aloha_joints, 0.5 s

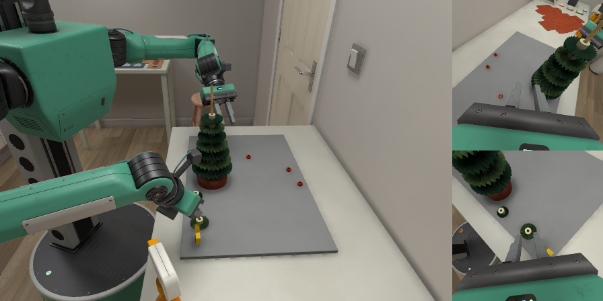R joints 78 57 -82 104 -81 61 -32, 599 -209 83, 14 51 -85, 97 -26 0, 26. L joints 80 55 -80 124 -115 48 28, 581 114 170, 52 -57 -64, -74 -68 0, 26. Torso joints 546. Base. Camera 829 -668 591, -25 80 -55, 95 32 2
[1.390, 0.960, -1.396, 2.156, -2.008, 0.840, 0.484, 0.24, 1.354, 0.989, -1.435, 1.820, -1.412, 1.066, -0.564, 0.24, 0.546, 0.000, 0.000, 0.000]

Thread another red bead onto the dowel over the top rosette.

[1.241, 1.041, -1.451, 2.062, -2.157, 0.689, 0.483, 0.24, 1.357, 0.989, -1.434, 1.820, -1.411, 1.069, -0.563, 0.24, 0.544, 0.000, 0.000, 0.000]
